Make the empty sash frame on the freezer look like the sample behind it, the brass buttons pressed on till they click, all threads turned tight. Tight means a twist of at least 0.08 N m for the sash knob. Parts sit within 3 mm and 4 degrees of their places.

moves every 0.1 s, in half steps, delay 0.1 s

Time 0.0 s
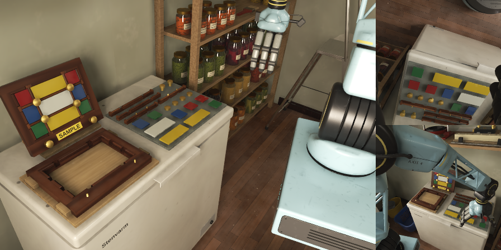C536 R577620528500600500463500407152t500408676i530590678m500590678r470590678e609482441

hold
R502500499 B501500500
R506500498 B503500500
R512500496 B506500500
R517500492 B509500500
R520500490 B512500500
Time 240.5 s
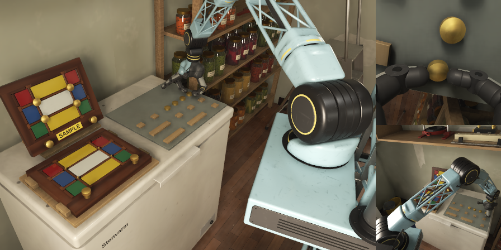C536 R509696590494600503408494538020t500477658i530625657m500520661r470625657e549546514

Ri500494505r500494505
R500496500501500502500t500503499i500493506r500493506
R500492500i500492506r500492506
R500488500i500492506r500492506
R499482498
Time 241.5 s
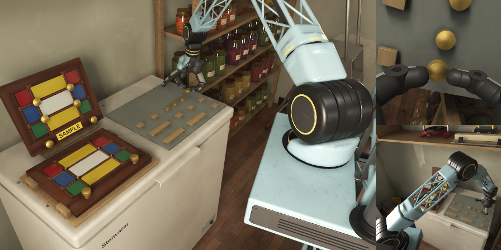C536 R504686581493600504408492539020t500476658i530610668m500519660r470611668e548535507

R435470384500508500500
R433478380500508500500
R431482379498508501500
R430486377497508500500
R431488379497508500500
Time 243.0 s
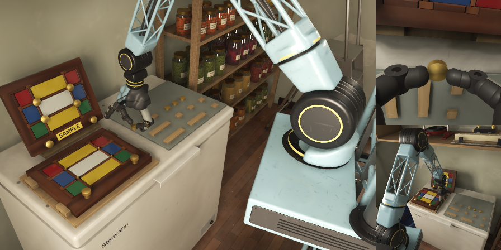C536 R451679487492600506420491559020t500476658i530610668m500519660r470610668e507511452

R436510385500506500500
R442514396500504500500
R456520421
R470522447
R485514474
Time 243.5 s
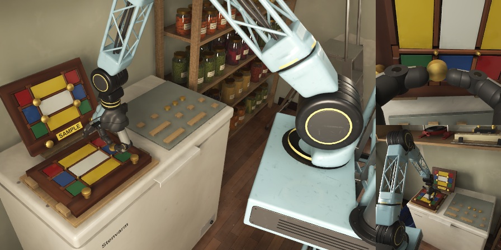C536 R440684466493600506421491561020t500476658i530610668m500519660r470610668e496514435

R496506491500500503500
hold
hold
hold
R501506504
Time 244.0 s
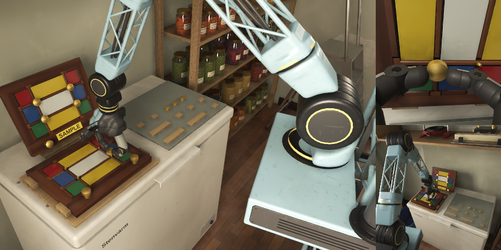C536 R439684466491599506421490561020t500476658i530610668m500519660r470610668e496514435

R503512508
R502516506
R500512503
R500510500
R501510502
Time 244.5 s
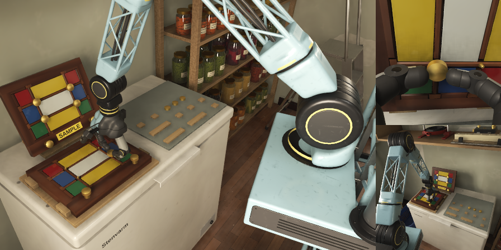C536 R440687467492599506421490561020t500476658i530610668m500519660r470610668e494516437

R501510502
R500508500
Rt500504498i500498501m500493497r500498502
Ri500496503r500496503
Rt500505498i500494504m500491496r500494504
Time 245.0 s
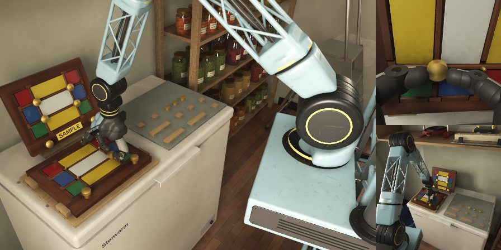C536 R440688467492599506421490561020t500477658i530609669m500520660r470609669e493517437

Ri500494504r500495503
Rt500506498i500494503m500490495r500495503
Rt500503499i500499501m500495498r500499500
R501500502t500500499i500504498m500499500r500503499
R501498502t500499500m500501500
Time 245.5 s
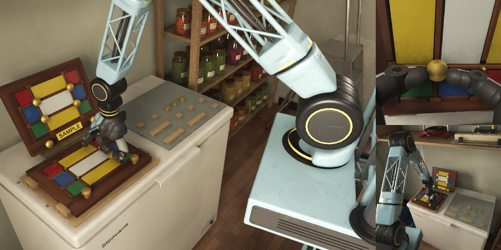C536 R440688467492599506421490561020t500477658i530604672m500520660r470605671e493517437

R500496500r500502499
R504486505t500498500i500501499m500502500r500501499
R509472516t500498500m500502500r500499500
R523462540t500497500i500507495m500504500r500507495
R538462571500500497500i500512492r500511492
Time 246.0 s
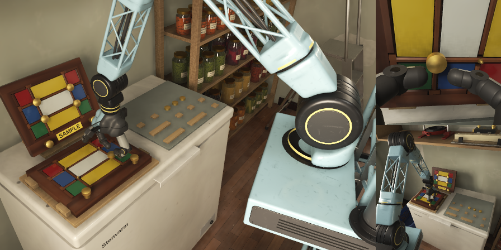C536 R442684470491599506421489561025t500474657i530608669m500522660r470608670e497514439

R553468598i500514490r500513490
R561476614499500498500i500510492r500511492
R567482622i500506494r500507494
R568488624499500498500i500504496r500504496
R567492622r500503498
